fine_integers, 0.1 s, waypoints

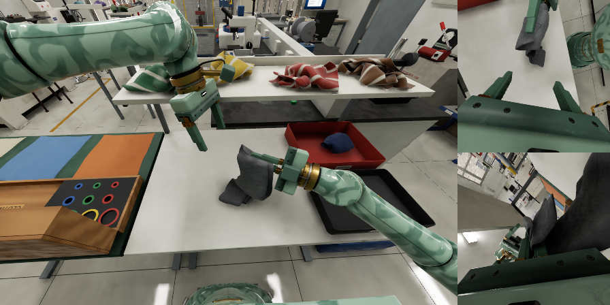R 438 -90 184, 50 87 -4, -53 26 -81, 5. L 473 24 243, -15 -27 -95, -87 48 0, 85. Base. Head -3 48. Camera 172 -4 506, 67 -3 -74, -5 -100 0
43811,-9003,18380,-13532,8797,867,516,47293,2384,24311,14531,-24645,2239,8462,0,0,0,-513,8362

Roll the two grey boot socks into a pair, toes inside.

44065,-9304,17592,-14256,9068,1182,0,47303,2385,24319,14547,-24675,2206,8462,-2,73,1,-537,8376
